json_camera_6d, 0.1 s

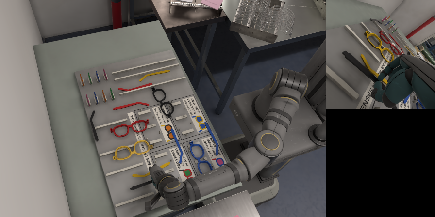R -31 245 1081, -10 48 87, -35 -84 42, 0, tips 15 30 91, 16 46 92, 6 38 53. Base. Camera 1088, 9 -52 -85
{"arm": {"position": [-0.031, 0.245, 1.081], "rotation": [-0.933, 0.262, -0.249, -0.347, -0.839, 0.419], "gripper": 0.000, "thumb": [0.015, 0.030, 0.091], "index": [0.016, 0.046, 0.092], "middle": [0.006, 0.038, 0.053]}, "base": [0.000, 0.000, 0.000]}

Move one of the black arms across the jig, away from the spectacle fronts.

{"arm": {"position": [-0.034, 0.206, 1.099], "rotation": [-0.926, 0.274, -0.260, -0.364, -0.831, 0.420], "gripper": 0.000, "thumb": [0.015, 0.036, 0.088], "index": [0.017, 0.041, 0.089], "middle": [0.006, 0.038, 0.053]}, "base": [0.000, 0.000, 0.000]}
